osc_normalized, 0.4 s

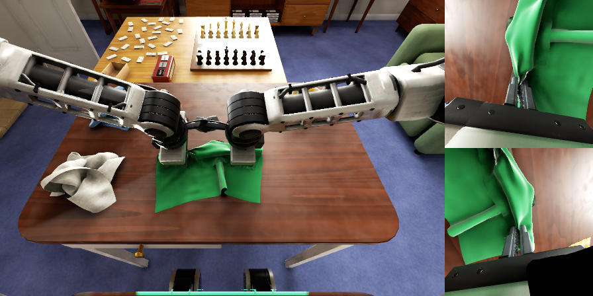R 405 -40 834, 31 0 -95, 95 1 31, 6. L 408 101 827, 30 -1 -95, -95 -1 -30, 6. Base. Head 0 54. Camera 112 0 1261, 58 0 -81, 0 -100 0

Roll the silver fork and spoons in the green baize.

[0.028, 0.003, -0.030, 0.003, 0.271, 0.006, 0.90, 0.023, -0.003, -0.035, -0.010, 0.272, -0.002, 0.91, 0.000, 0.000, 0.000, 0.000, 0.000]
